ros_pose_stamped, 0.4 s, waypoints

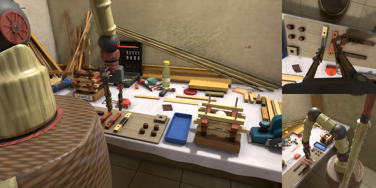R 473 -122 98, -1 -1 -100, 7 100 -1, 33. Base. Camera -325 -288 503, 92 6 -40, 5 -100 -3
pose: {position: {x: 0.4731, y: -0.1220, z: 0.0977}, orientation: {x: -0.034, y: -0.999, z: 0.006, w: 0.003}}
gripper: {position: 0.0329}
base: {forward: 0.0000, left: 0.0000, turn_left: 0.000}

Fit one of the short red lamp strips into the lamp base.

pose: {position: {x: 0.4969, y: -0.0553, z: 0.0646}, orientation: {x: -0.151, y: -0.988, z: 0.002, w: 0.003}}
base: {forward: 0.0000, left: 0.0001, turn_left: 0.000}
